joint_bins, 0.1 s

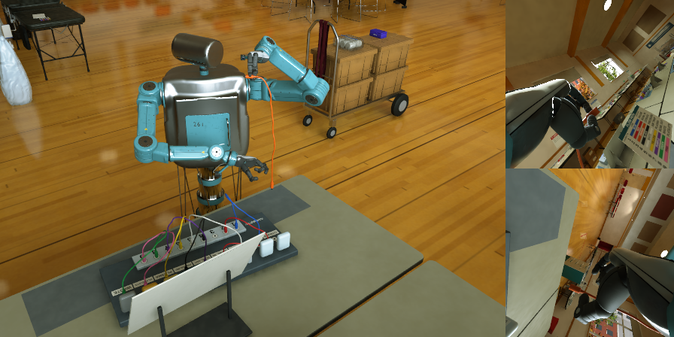R joints 73 10 -96 100 30 -19 -34, 405 199 237, 69 58 -44, -64 77 0, 29, tips 16 16 107, 16 78 108, 6 44 74. L joints 103 46 -36 131 59 -89 54, 414 146 675, 70 -27 -66, -62 24 -75, 1, tips 18 -34 106, 19 -56 108, 7 -45 62. Torso joints 387. Base. Camera 1916 -101 1244, -84 14 -53, 17 99 0

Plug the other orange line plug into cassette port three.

131 122 123 115 133 137 127 78 128 128 128 128 128 128 128 128 128 128 128 128 128 128 128 128 0 128 128 128 128 128 128 128 128 128 128 128 128 128
